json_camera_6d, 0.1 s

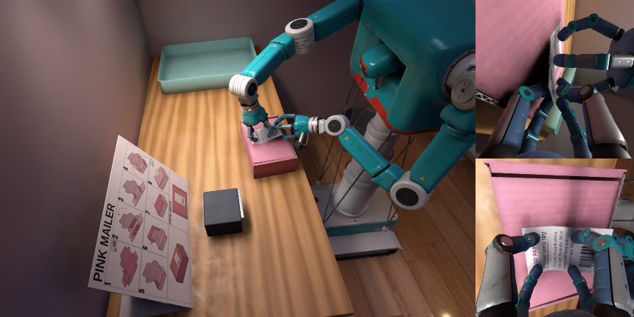R 83 -98 1018, 31 59 75, 79 29 -54, 58, tips 0 -35 123, 37 0 123, 0 36 123, -34 0 123. L 147 -116 1020, -84 -4 55, -55 12 -83, 10, tips 0 12 122, 11 0 123, 0 -12 123, -12 0 123. Base. Camera 795, -6 -66 -75
{"right": {"position": [0.083, -0.098, 1.018], "rotation": [0.533, -0.759, 0.375, 0.789, 0.285, -0.543], "gripper": 0.058, "thumb": [0.000, -0.035, 0.123], "index": [0.037, 0.000, 0.123], "middle": [0.000, 0.036, 0.123], "ring": [-0.034, 0.000, 0.123]}, "left": {"position": [0.147, -0.116, 1.020], "rotation": [0.038, 0.992, 0.124, -0.548, 0.124, -0.827], "gripper": 0.010, "thumb": [0.000, 0.012, 0.122], "index": [0.011, 0.000, 0.123], "middle": [0.000, -0.012, 0.123], "ring": [-0.012, 0.000, 0.123]}, "base": [0.000, 0.000, 0.000]}

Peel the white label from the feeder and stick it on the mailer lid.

{"right": {"position": [0.086, -0.092, 1.027], "rotation": [0.527, -0.766, 0.368, 0.785, 0.273, -0.556], "gripper": 0.062, "thumb": [0.000, -0.038, 0.124], "index": [0.037, 0.000, 0.123], "middle": [0.000, 0.037, 0.123], "ring": [-0.043, 0.000, 0.125]}, "left": {"position": [0.147, -0.116, 1.018], "rotation": [0.041, 0.992, 0.123, -0.548, 0.125, -0.827], "gripper": 0.018, "thumb": [0.000, 0.015, 0.123], "index": [0.019, 0.000, 0.123], "middle": [0.000, -0.016, 0.123], "ring": [-0.017, 0.000, 0.123]}, "base": [0.000, 0.000, 0.000]}
